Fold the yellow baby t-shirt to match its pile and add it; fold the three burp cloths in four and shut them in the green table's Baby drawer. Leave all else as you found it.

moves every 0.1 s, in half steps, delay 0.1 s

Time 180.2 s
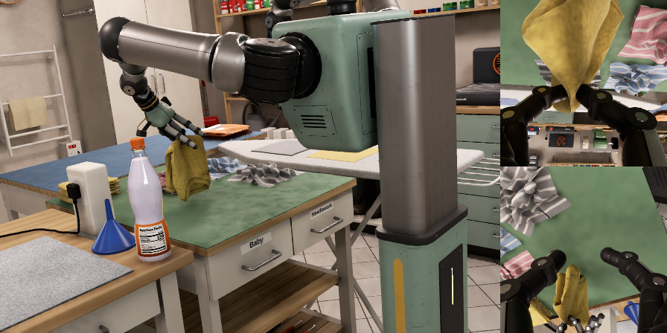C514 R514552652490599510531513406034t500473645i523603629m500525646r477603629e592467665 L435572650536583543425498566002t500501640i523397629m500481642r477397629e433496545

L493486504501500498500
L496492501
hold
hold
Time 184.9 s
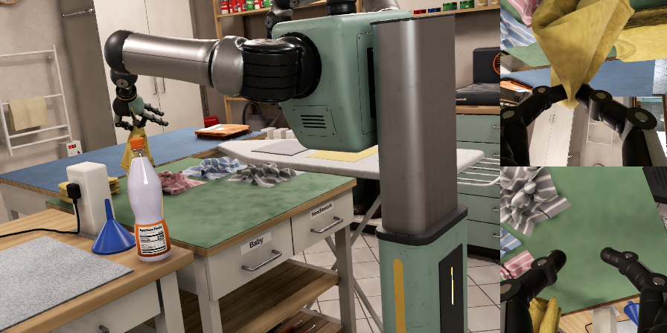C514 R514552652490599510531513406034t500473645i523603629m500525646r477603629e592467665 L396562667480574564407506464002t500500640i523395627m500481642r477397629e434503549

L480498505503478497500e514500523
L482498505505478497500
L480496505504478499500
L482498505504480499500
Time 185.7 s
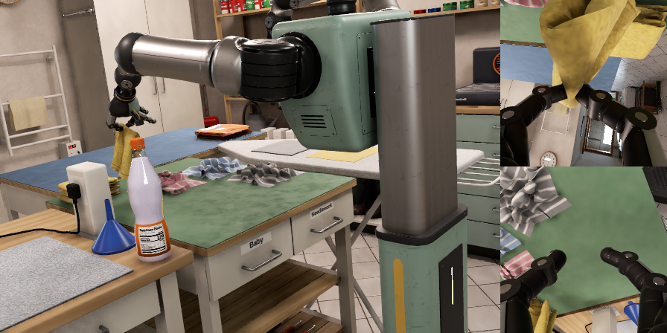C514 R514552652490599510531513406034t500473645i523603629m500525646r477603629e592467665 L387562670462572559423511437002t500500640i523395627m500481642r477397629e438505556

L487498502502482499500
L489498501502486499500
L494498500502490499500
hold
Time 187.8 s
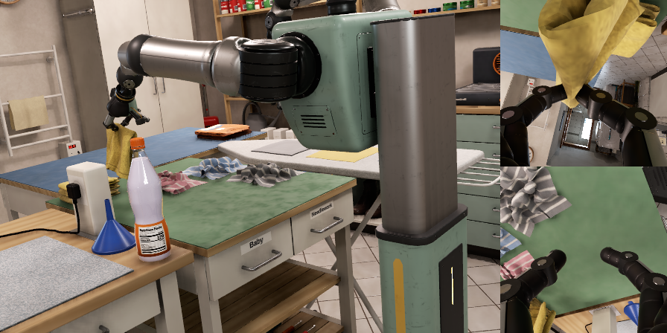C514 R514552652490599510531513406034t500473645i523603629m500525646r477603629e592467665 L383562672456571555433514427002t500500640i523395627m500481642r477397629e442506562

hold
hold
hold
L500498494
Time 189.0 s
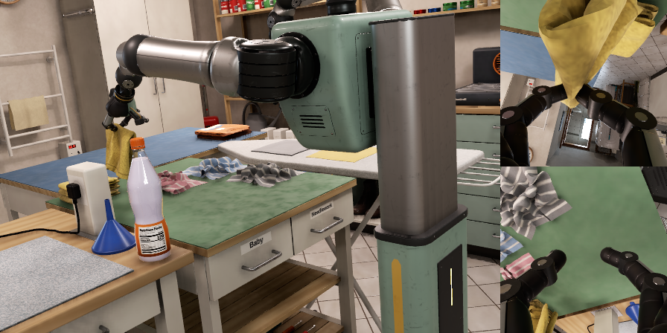C514 R516552652490599510529513405034t500473645i523603629m500525646r477603629e595467664 L383562671455571554433514427002t500500640i523395627m500481642r477397629e439506561

L486498475 B500501491
L485498473502496501500 B500501490
L482496470502494501500 B500501489
L480498467501494498500 B500501488
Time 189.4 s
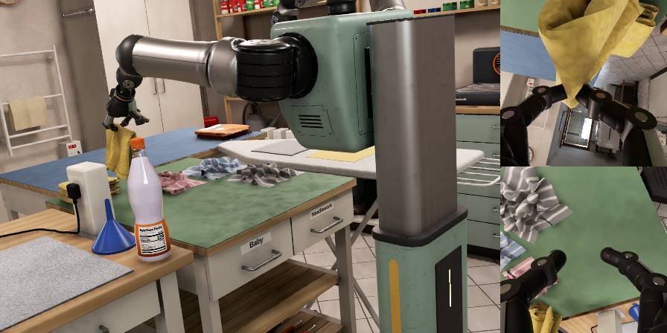C514 R519552653490599511526513404034t500473645i523603629m500525646r477603629e597467663 L383562671455571555433514427002t500500640i523395627m500481642r477397629e437506560

L479498465 B500502487
L479498465500496500500 B500502486
L476498462500494500500 B500502485
L474498461500492500500e489494480 B500502484
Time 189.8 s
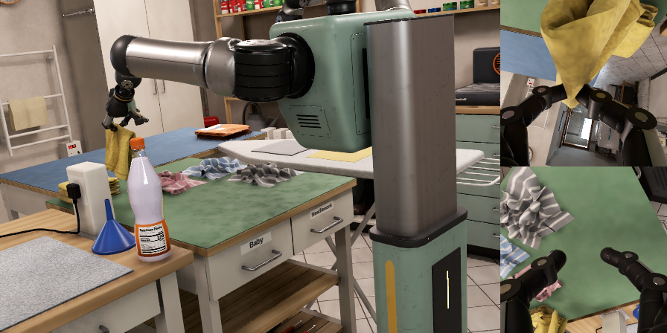C514 R523552654491599511522513403034t500473645i523603629m500525646r477603629e601467661 L383562671456571555433514427002t500500640i523395627m500481642r477397629e433505558

L472496459500492500500 B500502483
L473496457500492500500 B500502483
L472498454500492500500 B500502483
L470498454500492500500 B500503482
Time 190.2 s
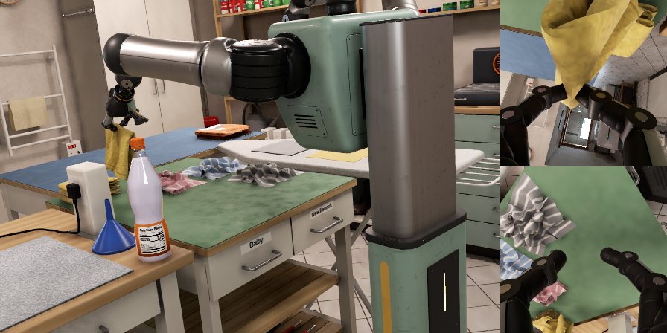C514 R529552655491599512517513402034t500473645i523603629m500525646r477603629e608467657 L383562670455571554433514427002t500500640i523395627m500481642r477397629e429504558

L468498451500492500500 B500503481
L466498451500492500500 B500503480
L467498449500492500500 B500502479
L467498449500492500500 B500502479
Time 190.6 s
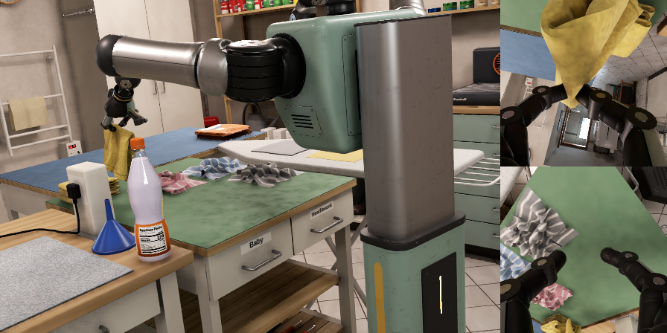C514 R535552656492599512511513401034t500473645i523603629m500525646r477603629e615467653 L382562670455571554434514427002t500500640i523395627m500481642r477397629e424504557

L466498446500492500500 B500503478
L466498446500490500500e485496466 B500503478
L462498443500490500500 B500503478
L462496443500490500500 B499503478
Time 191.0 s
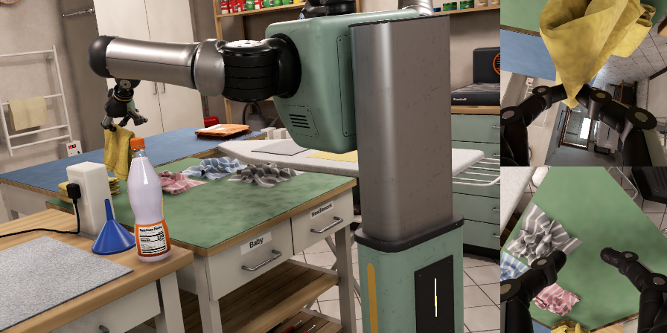C514 R542552657493599513504513401034t500473645i523603629m500525646r477603629e621467648 L382562670455571554434514427002t500500640i523395627m500481642r477397629e420504556

L462498443500490500500 B499503476
L463498441500490500500 B500503476
L463498441500490500500 B500503476
L460498443498490499500 B500503476
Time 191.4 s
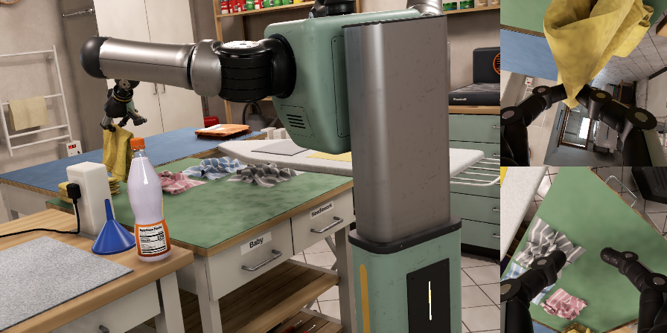C514 R550552657494599513497513401034t500473645i523603629m500525646r477603629e628467642 L381562669455571554434514426002t500500640i523395627m500481642r477397629e416505555

L461498441498490499500e486498461 B500503475
L461496439500490500500e485498458 B500503475
L461498439500490500500e485502458 B500503476
L461498439500490500500e485504458 B500504475
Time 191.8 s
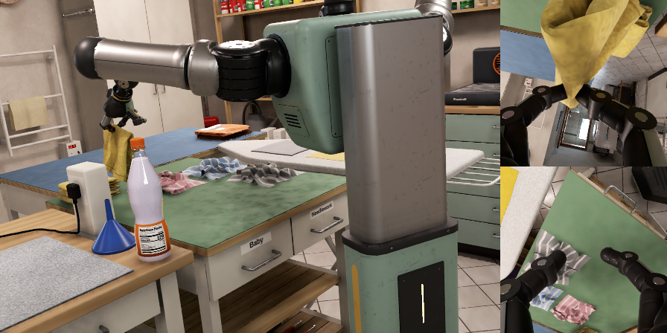C514 R557552656495599513491513401034t500473645i523603629m500525646r477603629e633467637 L381562669455571554434514426002t500500640i523395627m500481642r477397629e413504555

L461498441500490500500e486502461 B500504475
L459498440500490500500 B500503475
L460498438500488500500 B500503475
L463496439499488502500 B500503475
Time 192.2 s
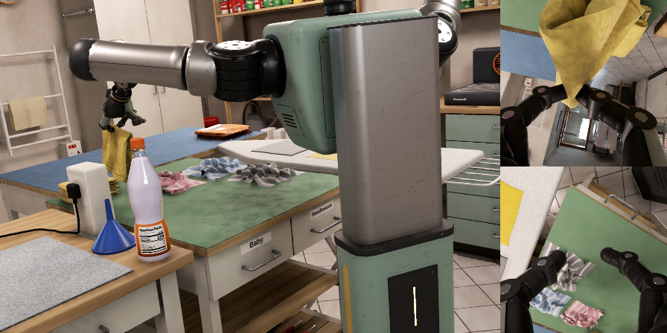C514 R565552655496599514482513402034t500473645i523603629m500525646r477603629e641467629 L381562668455571554434514426002t500500640i523395627m500481642r477397629e409505555

L463496439499490502500 B500503475
L461496441500490500500 B500503476
L460498443500490500500 B500503476
L463498441500490500500 B500503476
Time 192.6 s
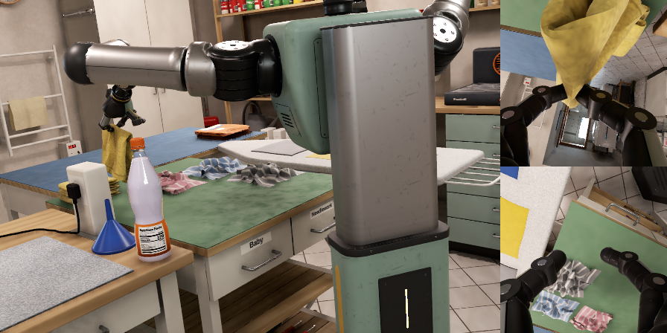C514 R574552653497599514475513404034t500473645i523603629m500525646r477603629e647467621 L381562668455571554434514426002t500500640i523395627m500481642r477397629e407507555

L465498442500490500500 B500503476
L464496444500490500500 B500503476
L464496444500490500500 B500503477
L464496444500490500500 B500503478
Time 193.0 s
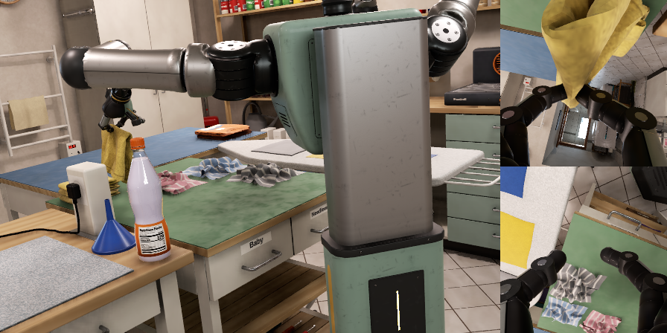C514 R581552651498599514468513406034t500473645i523603629m500525646r477603629e652467614 L380562668455571554434514426002t500500640i523395627m500481642r477397629e404510555

L466498446500490500500 B500503478
L468498447500492500500 B500503478
L468496447500492500500 B500503478
L467496449500490500500 B500503479
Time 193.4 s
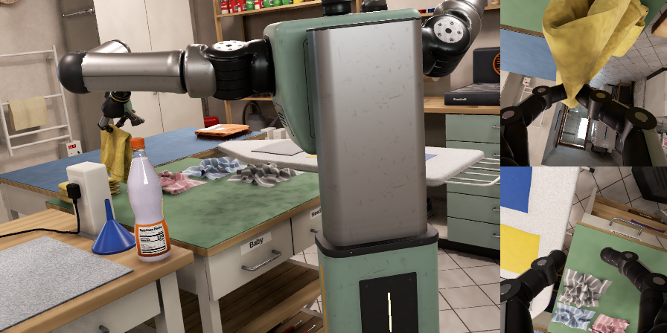C514 R587552648499599514462513409034t500473645i523603629m500525646r477603629e656467607 L380562667455571554434514426002t500500640i523395627m500481642r477397629e403512555

L470498452499492502500 B500503480
L470498452499492502500 B500502481
L472496454500492500500 B500502481
L473496457500492500500 B499502482
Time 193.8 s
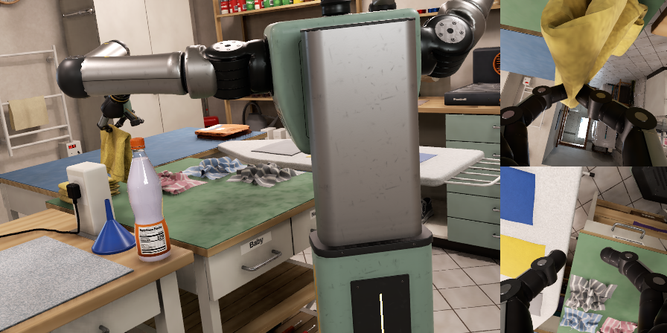C514 R593552646500599515456513411034t500473645i523603629m500525646r477603629e659467600 L380562667454571554434514426002t500500640i523395627m500481642r477397629e402515556

L473496457500492500500 B499503483
L475498457500492500500 B500502483
L476498460500494500500 B500502484
L479498465500494500500 B500502485
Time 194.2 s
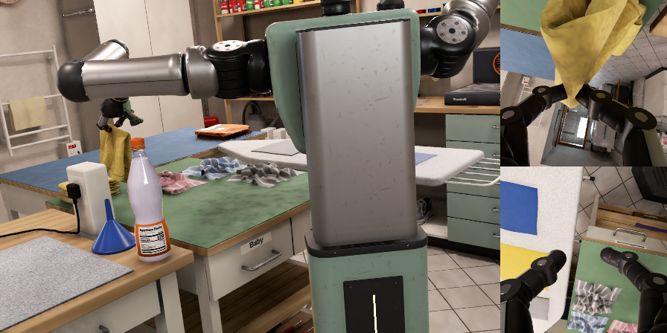C514 R598552643501599515452513413034t500473645i523603629m500525646r477603629e661467595 L380562667454571554435514426002t500500640i523395627m500481642r477397629e402516556

L479496465500494500500 B500502486
L479496465500494500500 B500502486
L482496468500494500500 B500502487
L484496470 B500501489
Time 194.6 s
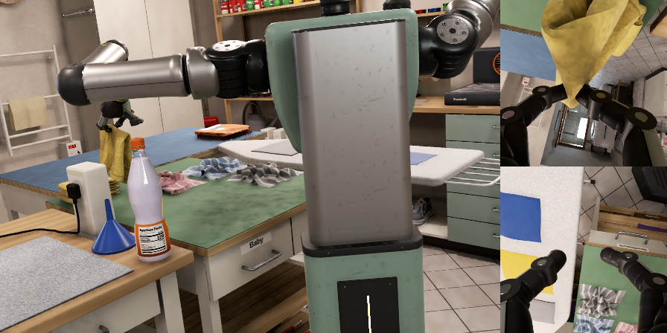C514 R602552641501599514448513416034t500473645i523603629m500525646r477603629e663467589 L380562667455571553435514426002t500500640i523395627m500481642r477397629e401519556

L484498475499496502500e499512483 B500501490
L486498475499496502500e501514488 B500501490
L488496478500496500500 B500501491
L488498478500496500500 B500501492
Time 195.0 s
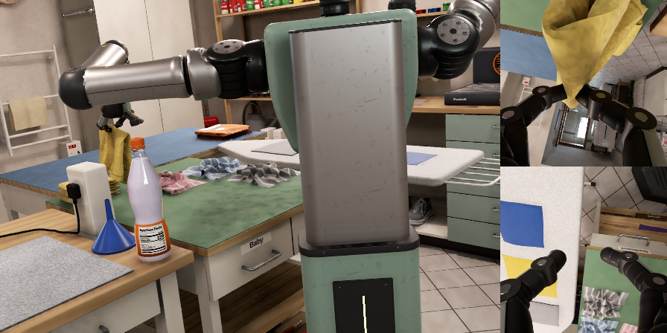C514 R605552639502599514445513418034t500473645i523603629m500525646r477603629e664467586 L380562667454571553434514426002t500500640i523395627m500481642r477397629e401521557

L491496481502496501500 B500501493
L492496483 B500501494
L494498486500498500500 B500501495
L495498488 B500501496
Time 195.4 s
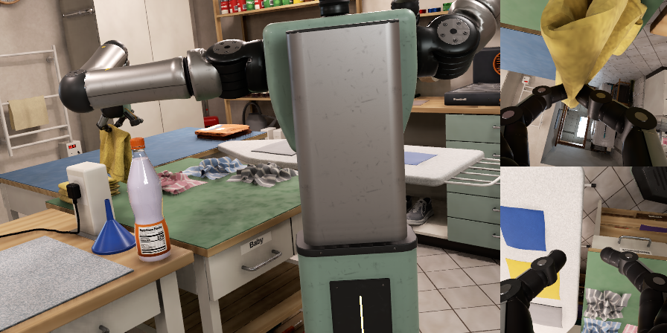C514 R607552638502599514444513419034t500473645i523603629m500525646r477603629e665467584 L380562667454571554435514426002t500500640i523395627m500481642r477397629e401522557

B500500497
L500498494
hold
L501496496500498500500
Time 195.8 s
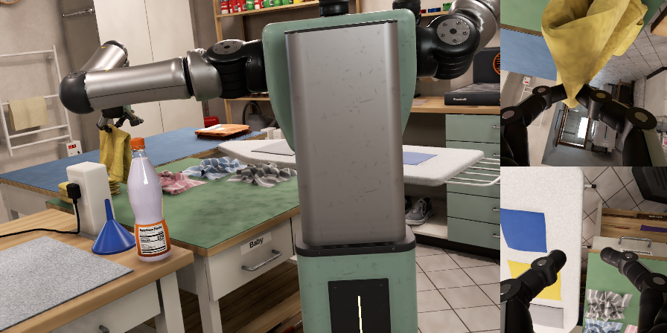C514 R608552637502599514443513419034t500473645i523603629m500525646r477603629e665467583 L380562667454571554434514426002t500500640i523395627m500481642r477397629e402523557

hold
hold
hold
hold
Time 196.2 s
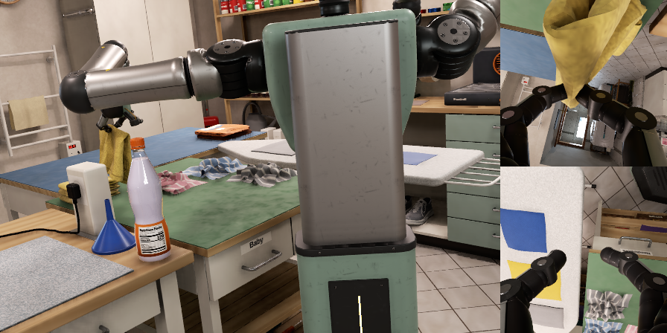C514 R608552637502599514443513419034t500473645i523603629m500525646r477603629e665467583 L379562667454571553435514425002t500500640i523395627m500481642r477397629e402523557

hold
hold
hold
hold
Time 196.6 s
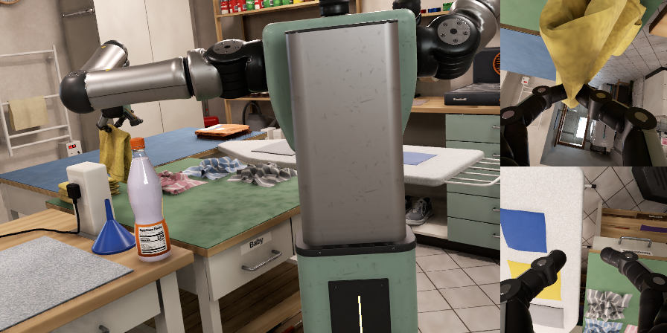C514 R608552637502599514443513419034t500473645i523603629m500525646r477603629e665467583 L379562667454571553435514425002t500500640i523395627m500481642r477397629e402523557

hold
hold
hold
hold
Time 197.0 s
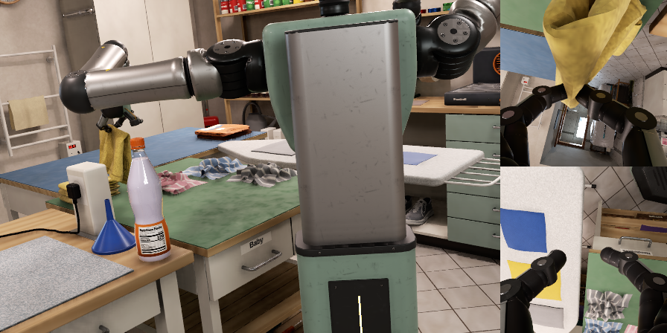C514 R608552637502599514443513419034t500473645i523603629m500525646r477603629e665467583 L379562667454571553435514425002t500500640i523395627m500481642r477397629e402523557

hold
hold
hold
hold
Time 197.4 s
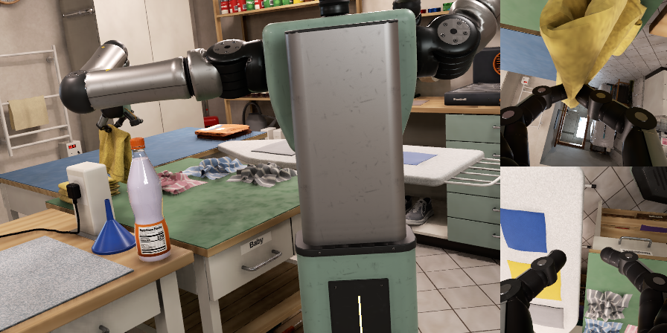C514 R608552637502599514443513419034t500473645i523603629m500525646r477603629e665467583 L379562667454571553435514425002t500500640i523395627m500481642r477397629e402523557

hold
hold
hold
hold
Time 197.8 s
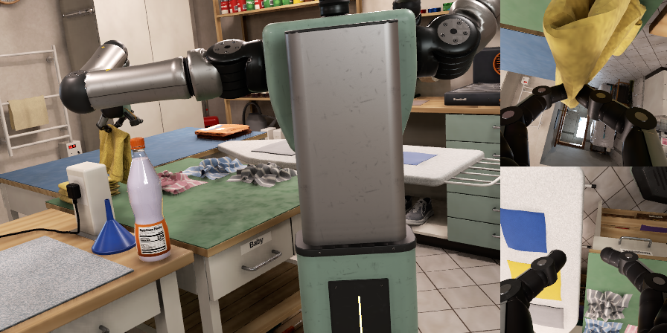C514 R608552637502599514443513419034t500473645i523603629m500525646r477603629e665467583 L379562667454571553435514425002t500500640i523395627m500481642r477397629e402523557

hold
hold
hold
hold
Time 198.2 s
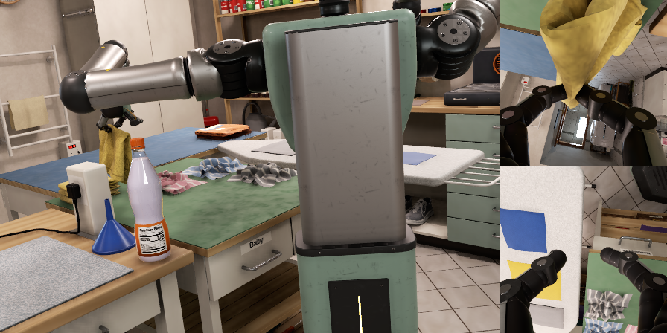C514 R608552637502599514443513419034t500473645i523603629m500525646r477603629e665467583 L379562667454571553435514425002t500500640i523395627m500481642r477397629e402523557

R491494504499498502500 L498496506
R476488512499494504500 L496494515498500499500
R461482520498492506500 L491492522496500499500
R452478523498490506500 L488490528494500498500
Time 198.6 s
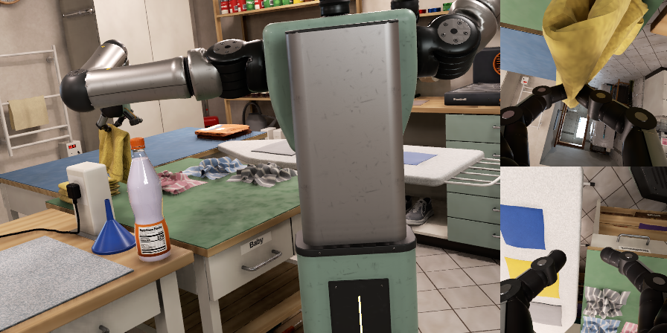C514 R604550639500599514445511417034t500473645i523603629m500525646r477603629e662466586 L379561669454572553435514425002t500500640i523395627m500481642r477397629e402521561

R446476522500490508500 L487490532
R446476520500490508500 L489490530496500499500
R449478518498488508500e464486523 L490490526494502498500
R447478518498488508500 L488490528
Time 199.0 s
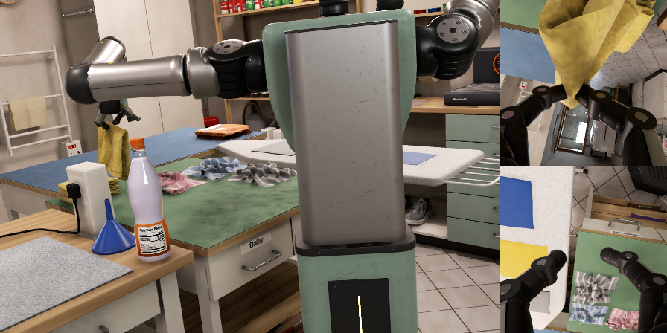C514 R591546645494599512451508413034t500473645i523603629m500525646r477603629e655463591 L375560676456575550435511425002t500500640i523395627m500481642r477397629e403517569

R444478519500490508500 L488494528496500499500
R445478517500490508500 L488496526496500499500
R447480516498488508500 L488494526496500499500
R448480514498488508500 L488494526496500499500
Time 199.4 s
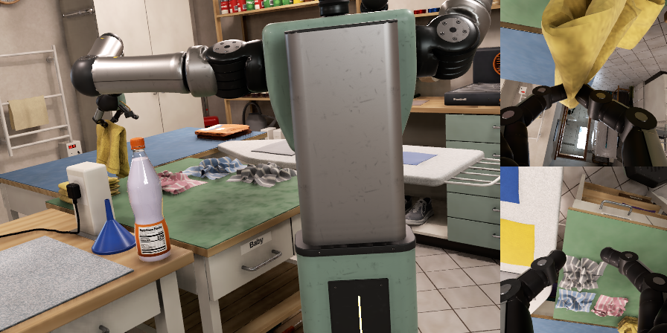C514 R580542649488599510457504410034t500473645i523603629m500525646r477603629e649462595 L372560682457576548435510425002t500500640i523395627m500481642r477397629e404514575

R446480514500490508500 L488494526496500501500
R444480513500490508500e463494519 L489494524496500501500
R445482511500490506500e460492517 L489496522496500499500
R445482509500490506500e457494519 L488496521496500499500
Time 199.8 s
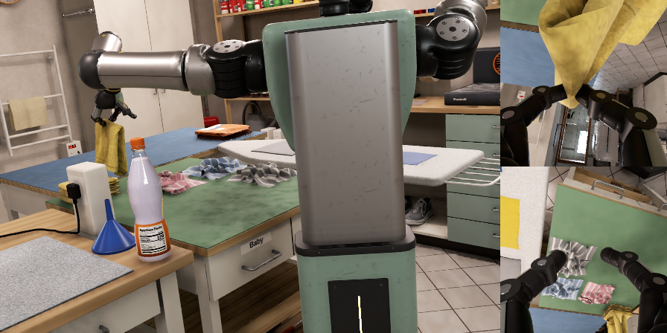C514 R568538652482598508465501406034t500473645i523603629m500525646r477603629e641460599 L369559688457578545435507425002t500500640i523395627m500481642r477397629e406511583

R443482509501490504500 L488498521496500499500
R443482509501490504500 L488498521496500499500
R442482506503490503500 L488500521
R443482504503490503500 L489500522498500501500
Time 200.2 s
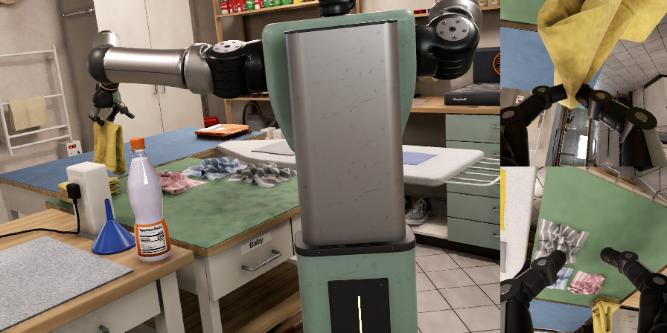C514 R555534655478597506472500404034t500473645i523603629m500525646r477603629e632459603 L366560693459581542435506425002t500500640i523395627m500481642r477397629e410509591

R441482502501490504500 L490500520496500501500
R442484500501490504500 L489500518
R442486500503490503500 L490502520498500499500
R440486497503490503500 L488502519496500501500
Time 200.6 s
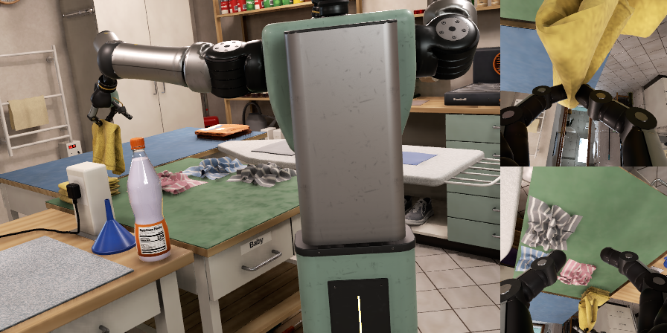C514 R539530656475597505481500402034t500473645i523603629m500525646r477603629e619458606 L362561699459582540435504424002t500500640i523395627m500481642r477397629e416507601

R445486497501492502500 L489502516
R451488496501494502500 L494502513498500499500
R462490495501494502500 L496500507
R474492495501494502500 L499498504
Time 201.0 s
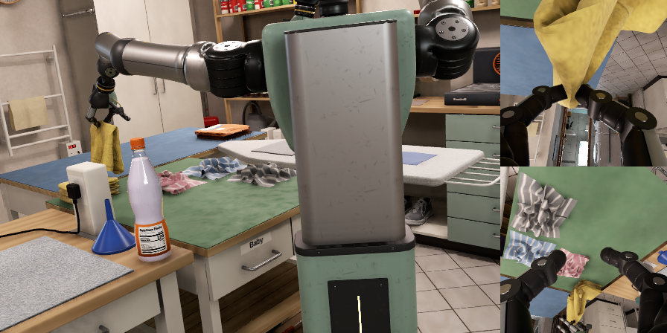C514 R528528656474596505486501401034t500473645i523603629m500525646r477603629e611458607 L360562703459583538434503424002t500500640i523395627m500481642r477397629e421506609

R488494497
L503496497499500502500
hold
hold
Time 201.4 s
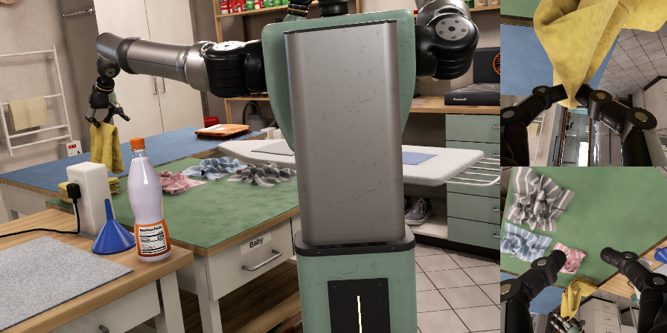C514 R524527656473596505488502401034t500473645i523603629m500525646r477603629e608458607 L359562704459583538434502424002t500500640i523395627m500481642r477397629e423506611

hold
hold
R504500495 L506498493
R506500495 L508498494
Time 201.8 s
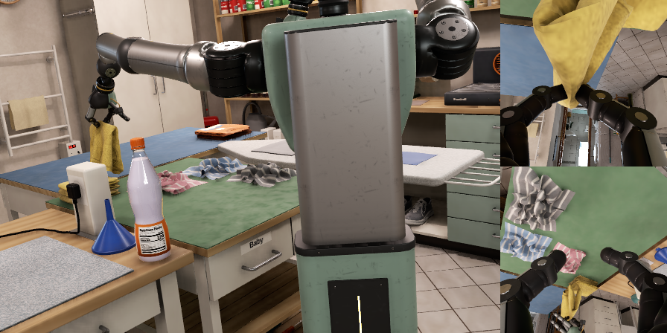C514 R524527656473596505488502401034t500473645i523603629m500525646r477603629e608458607 L359562704459583538434502424002t500500640i523395627m500481642r477397629e423506611

R506498495 L508496494
hold
R503498497
hold
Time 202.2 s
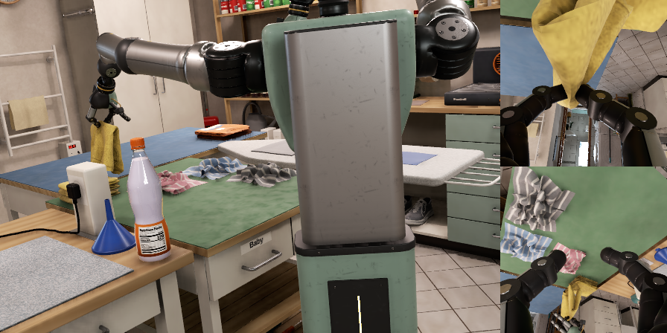C514 R525527656473596505488502401034t500473645i523603629m500525646r477603629e609458607 L360562704459583538435502424002t500500640i523395627m500481642r477397629e422506610

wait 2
L508506500501500498500
L511516505
L512522508501500498500
L510526507
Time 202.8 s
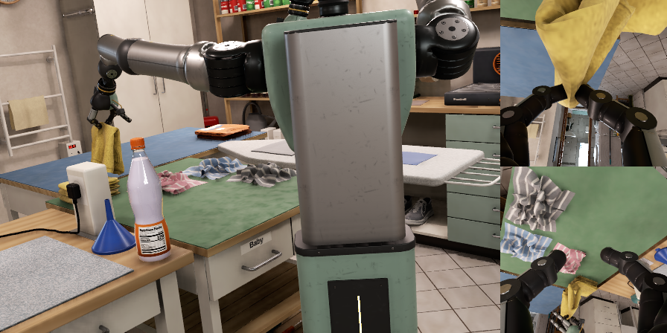C514 R525527656473596505488502401034t500473645i523603629m500525646r477603629e609458607 L361564705460583538434503424002t500500640i523395627m500481642r477397629e423507612

L506522502503500497500
L502518494506500495500
L491512481506500493500
L483510472509500492500
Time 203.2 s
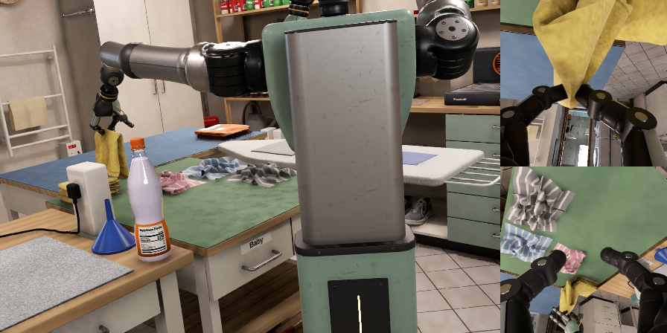C514 R525527656473596505488502401034t500473645i523603629m500525646r477603629e609458607 L361570706461583539435505424002t500500640i523395627m500481642r477397629e423510612

L478510469509500492500
L476510468509500492500
L479508471509500492500
L483510474506500493500
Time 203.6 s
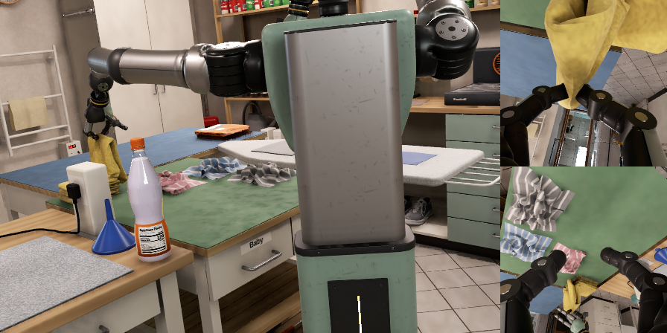C514 R525527655473596505488502401034t500473645i523603629m500525646r477603629e609458607 L356573701466583544435514425002t500500640i523395627m500481642r477397629e417512604

L484512475506500493500
L481512472508500494500
L481510472508500494500
L481510474506500493500
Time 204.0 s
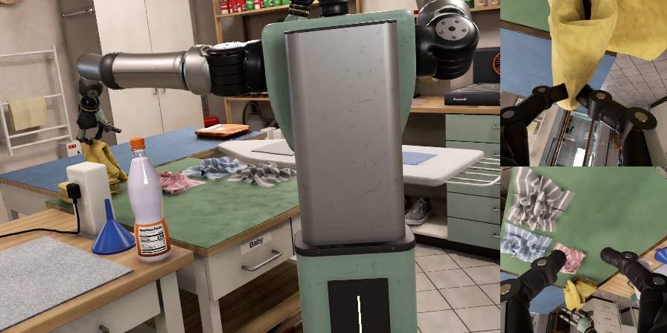C514 R525527656473596505488502401034t500473645i523603629m500525646r477603629e609458607 L351576695471582549437522426001t500500639i523395627m500481642r477397629e412515596

L483512474506500493500
L483514474506500493500
L483514474506500493500
L484514477508500494500
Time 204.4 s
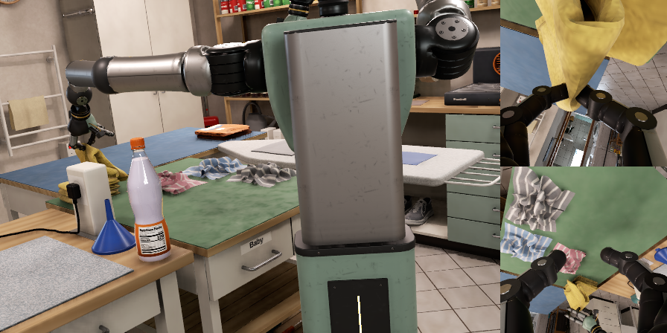C514 R525527656473596505488502401034t500473645i523603629m500525646r477603629e609458607 L346580690475581553438528427001t500500639i523395627m500481642r477397629e410517592

L486518477508500494500
L486518477506502493500
L486520477506500493500
L487520480506500493500m500507497
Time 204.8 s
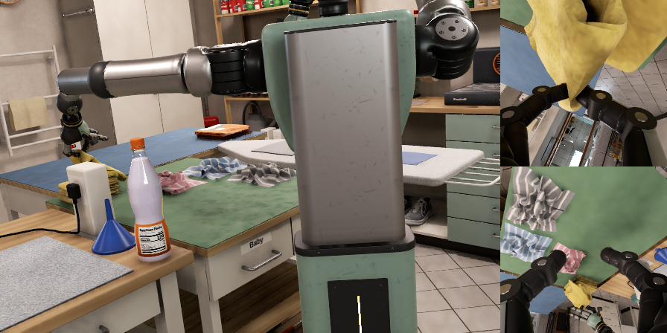C514 R525527656473596505488502401034t500473645i523603629m500525646r477603629e609458607 L342584686479580557439535429001t500500639i523395627m500481642r477397629e408519589

L487522480506500493500
L487524480506500493500
L489524480508500494500e498512499
L490522483508500494500e498510499
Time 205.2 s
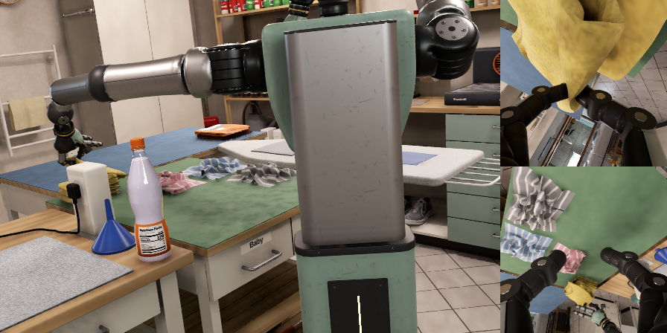C514 R525527656473596505488502401034t500473645i523603629m500525646r477603629e609457607 L339590682483578560441541430001t500500639i523395627m500481642r477397629e408522587

L489524480506500493500
L490524483506500493500
L494524486506500495500
L496522486506500495500
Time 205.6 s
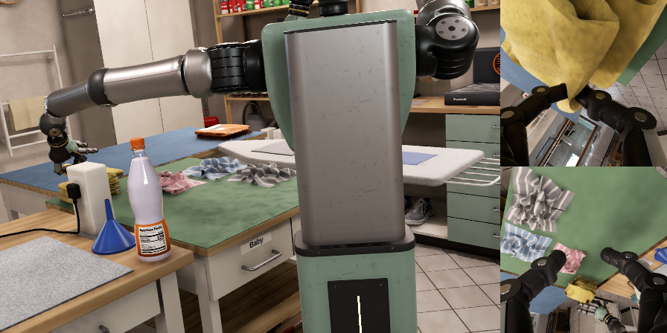C514 R525527656473596505488502401034t500473645i523603629m500525646r477603629e609458607 L336595680486576564443547432001t500500639i523395627m500481642r477397629e408524587

L497516489
L501510490502500499500
L502504494502500499500
L502498494
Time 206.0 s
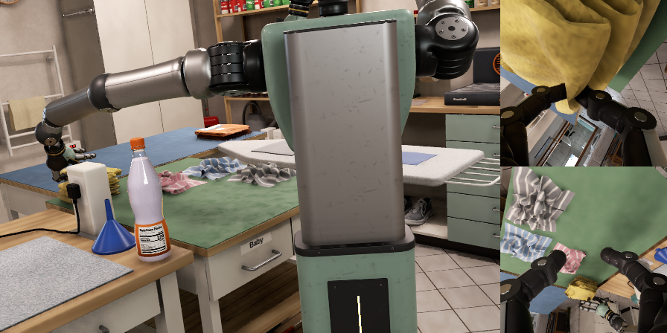C514 R525527656473596505488502401034t500473645i523603629m500525646r477603629e609458607 L335599678488574566444550434001t500500639i523395627m500481642r477397629e408527588

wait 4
L505496497
hold
hold
hold
